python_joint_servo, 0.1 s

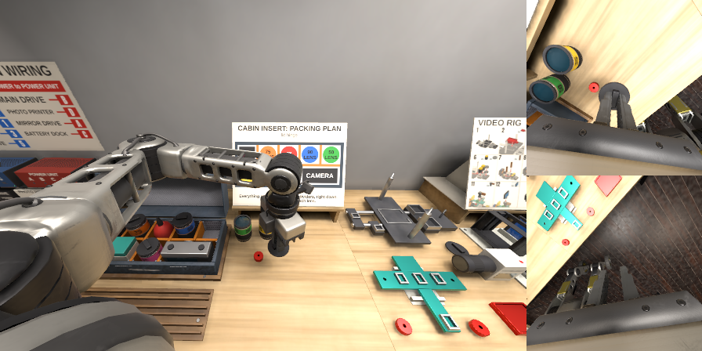R joints 83 80 -59 120 102 -111 42, 330 -351 272, 0 0 -100, 0 -100 0, 22. L joints 78 46 -85 121 81 -91 43, 362 151 121, 0 0 -100, -53 -85 0, 11. Torso joints 466. Base. Head 31 34. Camera 115 46 507, 70 43 -57, 52 -85 0
right.servo_j([1.457, 1.402, -1.037, 2.094, 1.774, -1.944, 0.729])
right.gripper.move(0.022)
left.servo_j([1.367, 0.809, -1.484, 2.116, 1.420, -1.589, 0.743])
left.gripper.move(0.011)
torso.move(0.466)
base.move(0.000, 0.000, 0.000)
head.move(0.548, 0.601)

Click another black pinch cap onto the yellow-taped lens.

left.servo_j([1.369, 0.866, -1.458, 1.987, 1.436, -1.583, 0.723])
left.gripper.move(0.000)
head.move(0.546, 0.601)
